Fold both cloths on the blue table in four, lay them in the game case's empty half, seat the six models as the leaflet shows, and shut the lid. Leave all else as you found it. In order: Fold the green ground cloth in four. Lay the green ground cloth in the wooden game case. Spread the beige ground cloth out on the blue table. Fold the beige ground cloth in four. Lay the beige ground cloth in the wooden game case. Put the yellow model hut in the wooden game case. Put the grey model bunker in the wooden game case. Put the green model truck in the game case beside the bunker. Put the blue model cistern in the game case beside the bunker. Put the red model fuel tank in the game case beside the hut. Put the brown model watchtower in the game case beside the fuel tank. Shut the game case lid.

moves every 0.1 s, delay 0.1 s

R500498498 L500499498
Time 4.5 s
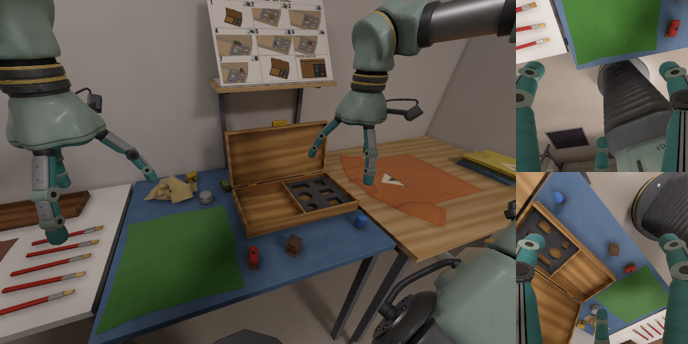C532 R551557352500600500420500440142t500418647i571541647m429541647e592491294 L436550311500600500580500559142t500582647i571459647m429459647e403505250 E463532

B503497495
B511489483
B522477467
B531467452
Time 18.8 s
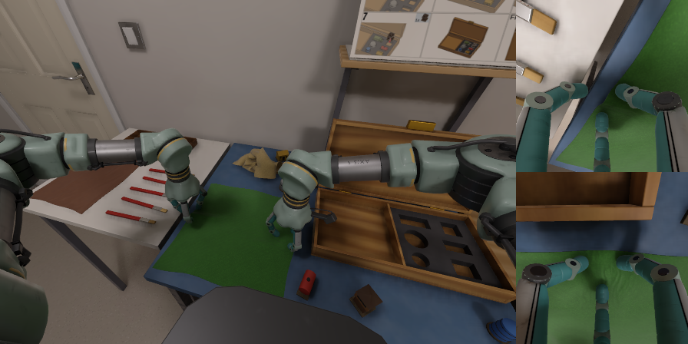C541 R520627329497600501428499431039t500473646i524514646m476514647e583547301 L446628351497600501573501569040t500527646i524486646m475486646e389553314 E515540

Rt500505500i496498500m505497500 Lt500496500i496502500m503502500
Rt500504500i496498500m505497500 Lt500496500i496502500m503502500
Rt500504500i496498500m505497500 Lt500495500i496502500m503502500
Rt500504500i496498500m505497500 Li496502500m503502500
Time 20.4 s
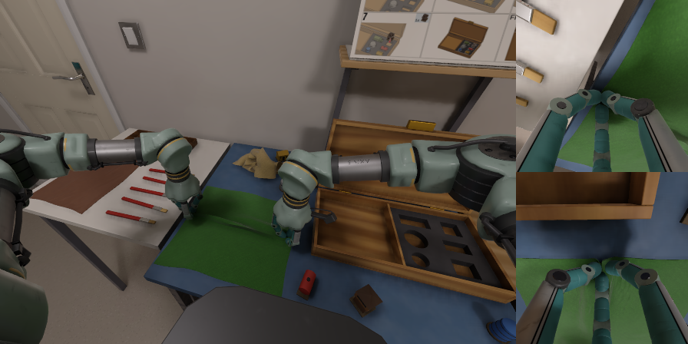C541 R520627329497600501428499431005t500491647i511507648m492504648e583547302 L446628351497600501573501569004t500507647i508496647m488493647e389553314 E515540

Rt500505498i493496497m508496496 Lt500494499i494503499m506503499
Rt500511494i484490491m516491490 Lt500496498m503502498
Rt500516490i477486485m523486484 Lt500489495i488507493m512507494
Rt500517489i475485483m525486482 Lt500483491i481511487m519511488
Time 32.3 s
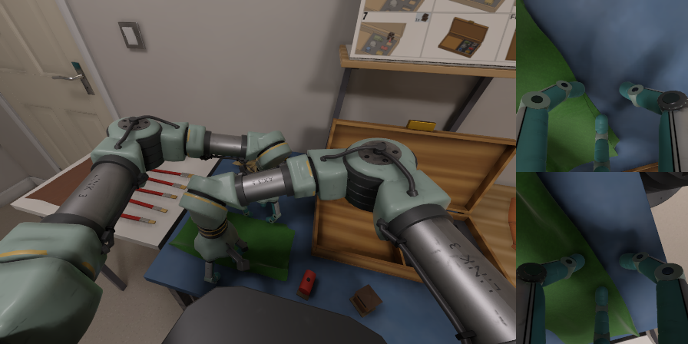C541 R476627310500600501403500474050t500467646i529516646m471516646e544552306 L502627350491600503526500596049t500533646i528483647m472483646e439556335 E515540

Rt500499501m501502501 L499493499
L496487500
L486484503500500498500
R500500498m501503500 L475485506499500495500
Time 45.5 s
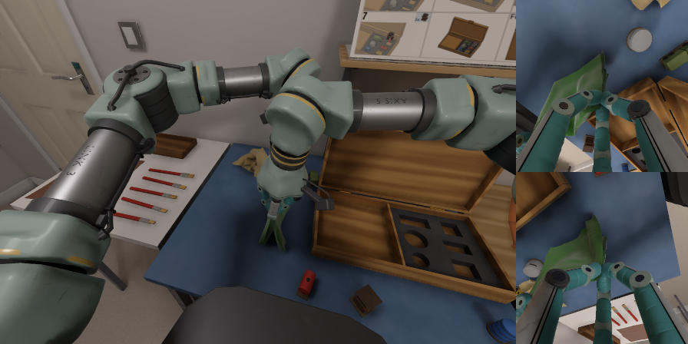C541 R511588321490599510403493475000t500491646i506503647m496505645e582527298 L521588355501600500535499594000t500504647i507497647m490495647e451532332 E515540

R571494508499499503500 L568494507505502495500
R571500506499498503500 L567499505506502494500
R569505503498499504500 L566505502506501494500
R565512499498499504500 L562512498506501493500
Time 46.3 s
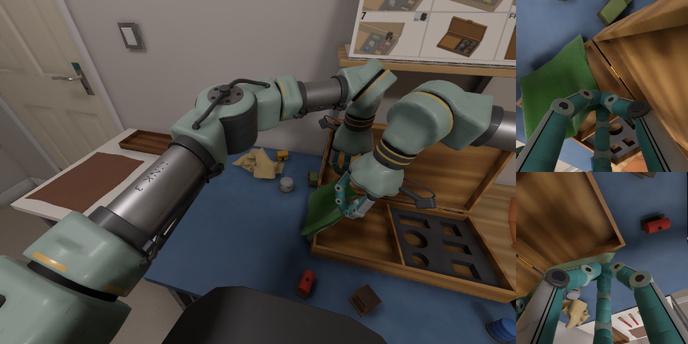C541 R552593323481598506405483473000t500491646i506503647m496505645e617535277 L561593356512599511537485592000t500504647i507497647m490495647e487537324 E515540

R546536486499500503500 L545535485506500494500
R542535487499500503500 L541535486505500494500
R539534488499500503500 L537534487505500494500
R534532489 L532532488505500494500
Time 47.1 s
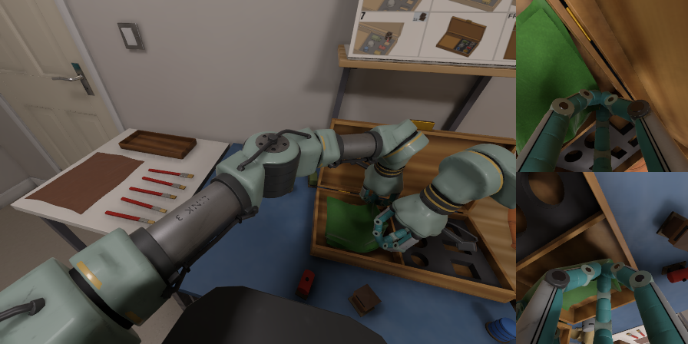C541 R576614316474597505406477474000t500491646i506503647m496505645e633550258 L585614350523595521534472590000t500504647i507497647m490495647e503554316 E515540

R508510497 L507510496502500497500
R504505498 L503505497
hold
hold
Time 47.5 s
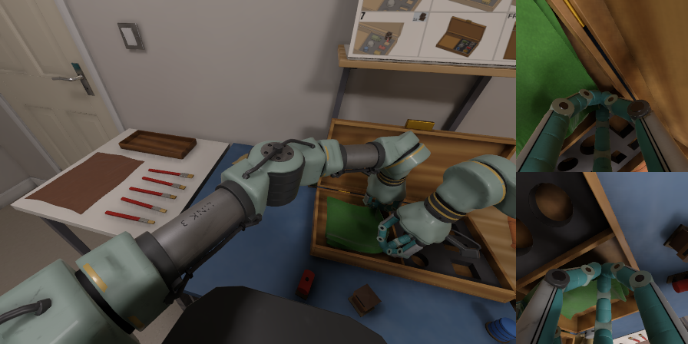C541 R579618315474597505406477474000t500491646i506503647m496505645e634553255 L588618349526594523533469589000t500504647i507497647m490495647e505557314 E515540

R499499499
hold
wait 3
R497498499 L497498499
L496498499
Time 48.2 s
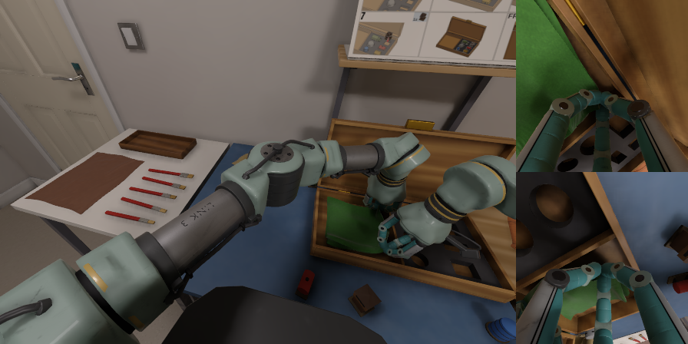C541 R580618315475597505406477474000t500491646i506503647m496505645e634553255 L588618349526594523533469589000t500504647i507497647m490495647e505558315 E515540

R497498500
hold
hold
hold
Rt500515491i480489485m515489488 Lt500483489i478512485m522512485
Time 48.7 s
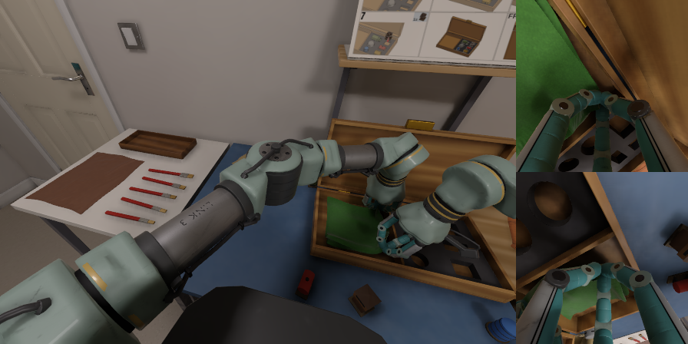C541 R579618315474597505406477474000t500491646i506503647m496505645e634553255 L588618349526594523533469589000t500504647i507497647m490495647e504558315 E515540

Rt500508494i489494491m507493493 Lt500492494i487507491m514507491
Rt500497498i502502497m495500499 Lt500506498i501499497m501500497
Rt500491500i510506500m488504502 Lt500514499i509494499m494495499
Rt500490501i512507501m487505503 Lt500515500i510492500m492494500
Ri509506502 Lt500510501i509493501m492494501
Rt500497501i504503501m496502501 Li504497501m496498501
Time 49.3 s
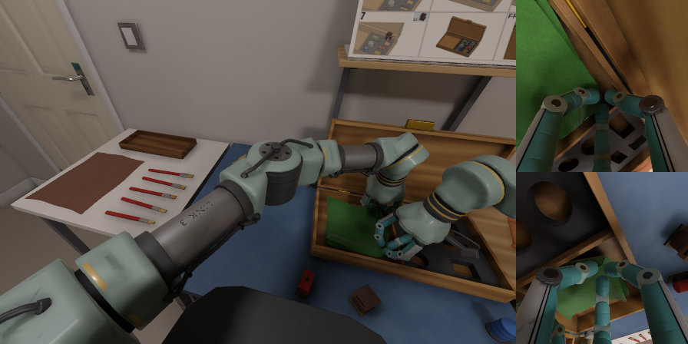C541 R579618315474597505406477474019t500482646i514508646m485509646e634553255 L588618349526594523533469589019t500518646i515492646m485492646e504558315 E515540

Rm499500500
Rt500501500 Lt500499500
Lt500499500m501500500
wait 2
R499494499 L498494499
R499488499 L498488499
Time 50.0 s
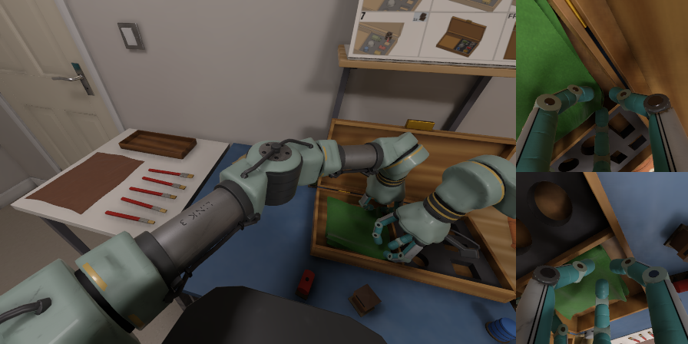C541 R579618315474597505406477474023t500481646i516510647m483510647e634553255 L588618349526594523533469589023t500519647i517490647m483490646e504558315 E515540

R499478499 L498477499
R497470499500499500500t500495500i504502500m496502500e498484502 L496469499t500504500i503498500m496498500
R493463500501495499500t500488500i510506500m490506500e496479505 L489464499500499500500t500512500i510494500m490494500
R486461500503489497500i510505500e493476509 L479465500500498501500e483481512
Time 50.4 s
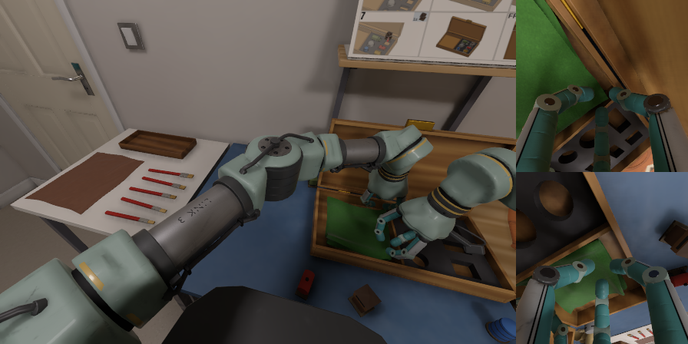C541 R579611315474597505407477473026t500479646i518511647m482510647e634548255 L588611349526594523533469589026t500521647i518489647m482489646e503552316 E515540

R476463502506481494500 L463471501501496501500i507496500e467483522
R466468503508473491500 L449480502501495502500e453488528
R457472505510465489500 L436488503502493502500e442488531
R452475505510461486500 L428493503502492502500m499500500e435491530
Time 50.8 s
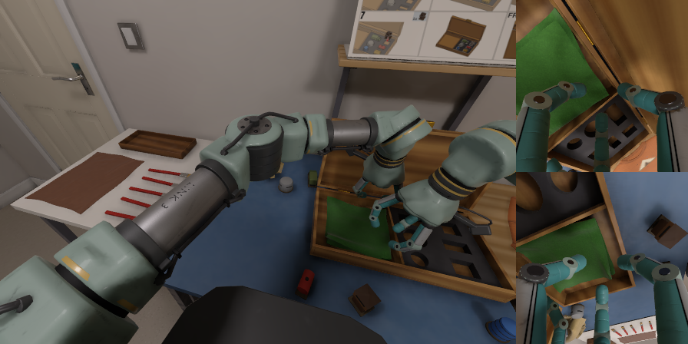C540 R573601316478597506411483457045t500469646i526515647m474515647e631542259 L579603349524594525530468590045t500531647i526485647m474485646e494548322 E515540

R449477505510459485500 L423497503502492502500
R449478504510459483500 L422499503501492503500
R451479504509461483500 L422499503501492503500
R455481504507464483500 L423498504501492503500
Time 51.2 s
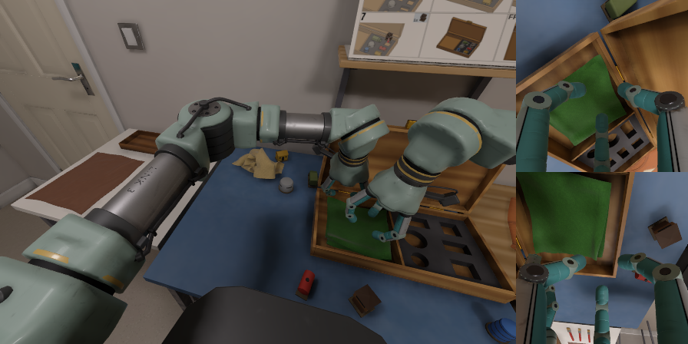C541 R559595318491599510437502422046t500469646i527515647m473515647e621532271 L556603351520594529523467591046t500531647i527484647m473485647e474545331 E515540

R464484503505472486500 L425498507502492503500
R474488502504480489500 L428499513502492503500
R485493500 L435499524502491502500
R493496499501494497500 L443499536502491502500
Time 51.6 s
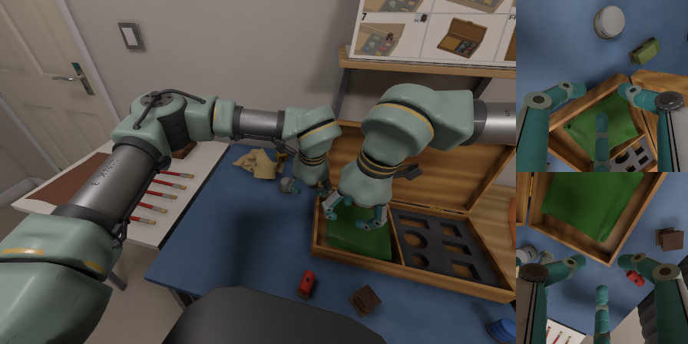C541 R547590320503599516468516406046t500469646i527515647m473515647e608523280 L532602354515593533516465592046t500531647i527484647m473485647e454543334 E515540

R498498499 L449499547502492502500
L454499556502492503500
L456498560502492503500
L457498562503492502500
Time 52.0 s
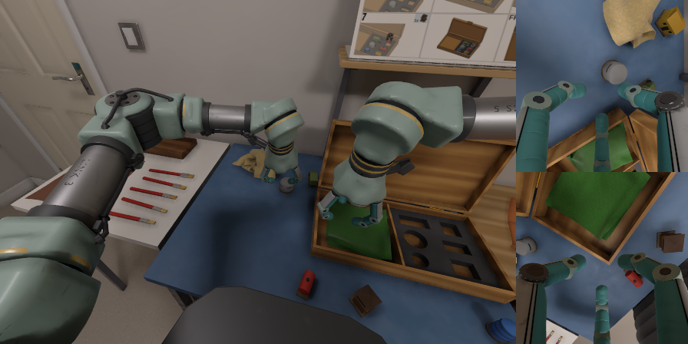C541 R546589320505599517474517405046t500469646i527515647m473515647e606521281 L515603367510593535508464593046t500531647i527484647m473485647e440543334 E515540

L457498563503492502500
L457499563503492502500
L457499563503491502500
L458500562503491502500
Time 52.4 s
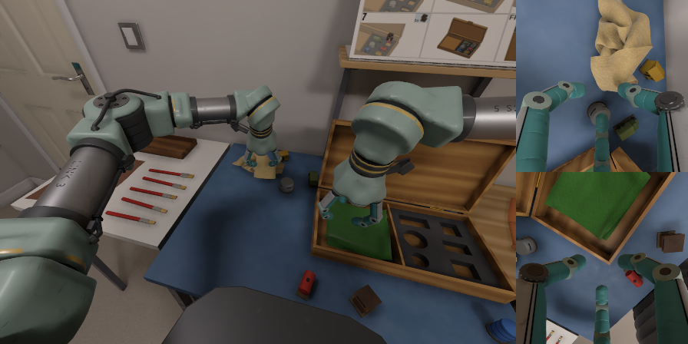C541 R546589320505599517474517405046t500469646i527515647m473515647e606521281 L502603388504592538501462592046t500531647i527484647m473485647e436544334 E515540

L460505559503491502500
L462513555503492502500
L467523548503492502500
L472529540504493502500
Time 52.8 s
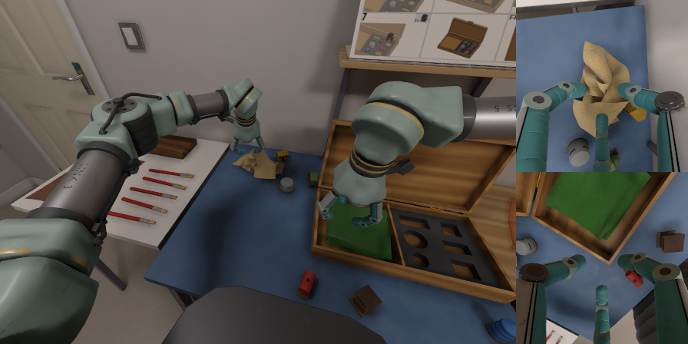C541 R546589320505599517474517405046t500469646i527515647m473515647e606521281 L489604407499591540493460591046t500531647i527484647m473485647e438547334 E515540

L479529529503495502500
L486523519503496501500
L492514510
hold
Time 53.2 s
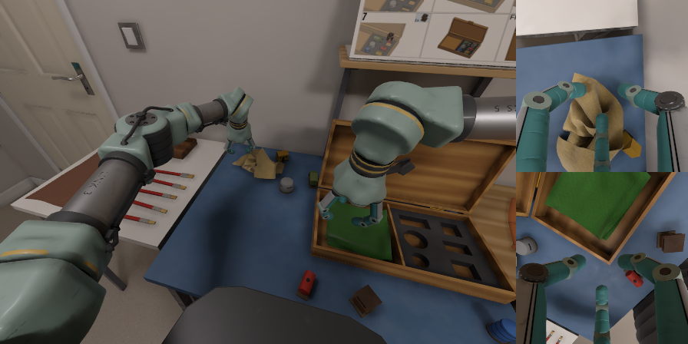C541 R546589320505599517474517405046t500469646i527515647m473515647e606521281 L480614419494590543487457589046t500531647i527484647m473485647e445555335 E515540

hold
hold
hold
hold
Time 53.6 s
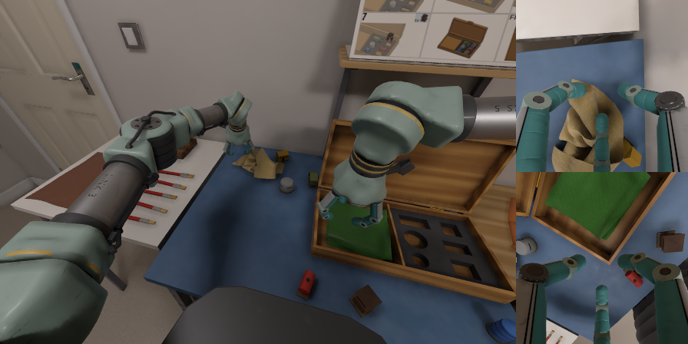C541 R546589320505599517474517405046t500469646i527515647m473515647e606521281 L480615420494590544487456589046t500531647i527484647m473485647e445556335 E515540

hold
L501498498
R501499499 L502498498
hold
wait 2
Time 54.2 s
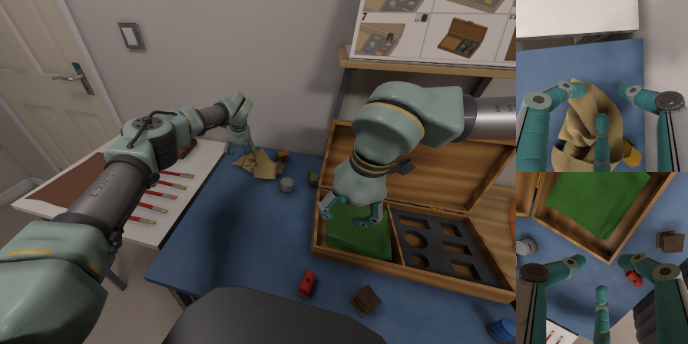C541 R546589320505599517474517405046t500469646i527515647m473515647e606521281 L481615420494590544487456589046t500531647i527484647m473485647e446556335 E515540

hold
L500501497
L500504497
L500510498
L500514498501500501500
L501518498
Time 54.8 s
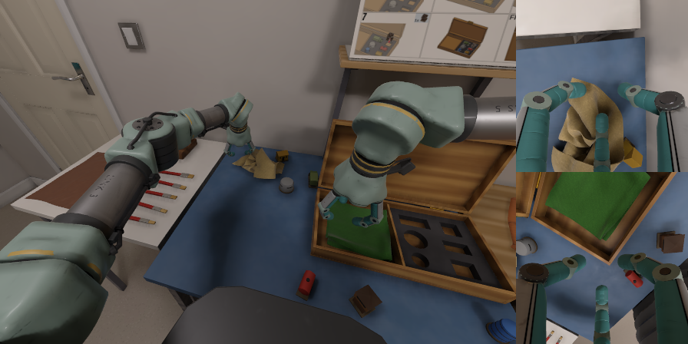C541 R546589320505599517474517405046t500469646i527515647m473515647e606521281 L481617420494590544487456589046t500531647i527484647m473485647e446556335 E515540

L501520498
L501519498501501500500
L501516498
L500511498
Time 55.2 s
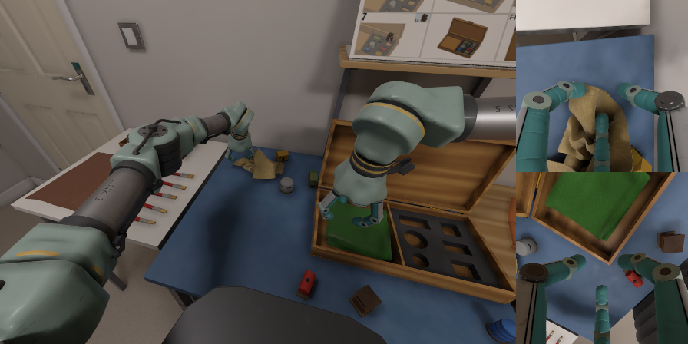C541 R546589320505599517474517405046t500469646i527515647m473515647e606521281 L481623420493589544487455588046t500531647i527484647m473485647e447560335 E515540

L500507498t500495500i496502500m504502500
L500503497i496503500
L500501497t500495500i496503500m504502500
L499501496t500495500i496503500m504502500
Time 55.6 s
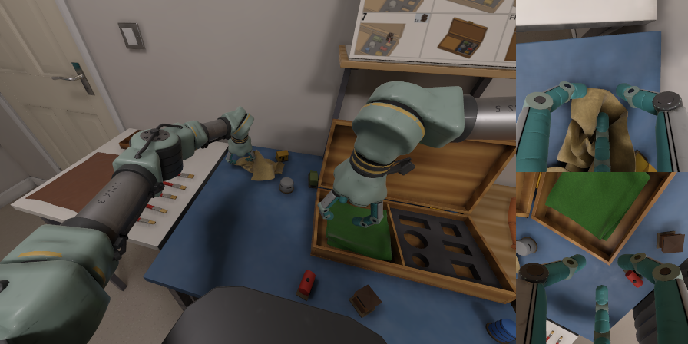C541 R546589320505599517474517405046t500469646i527515647m473515647e606521281 L481626420494589545488455588040t500527647i524486647m475486646e447562335 E515540

L499501496t500495500i495502500m504501500
Lt500495500i495502500m504501500
L500500496t500495500i495502500m504501501
Lt500495500i496503500m504501501
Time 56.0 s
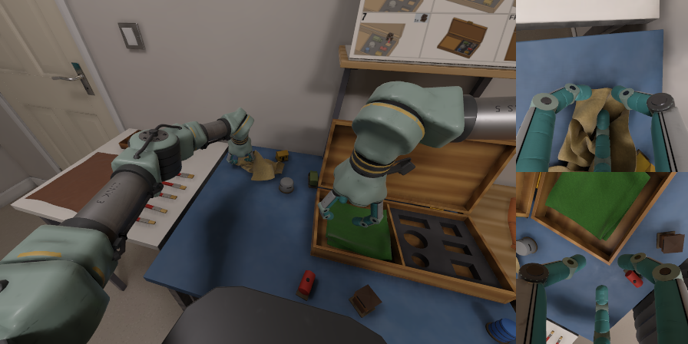C541 R546589320505599517474517405046t500469646i527515647m473515647e606521281 L481627420494589545488455588029t500522647i520489647m479490646e446562335 E515540

L500500496t500495500i496503500m504501501
Lt500495500i495503500m505501500
L499501497t500495500i495502500m505501500
L499501496t500495500i495502500m505501500
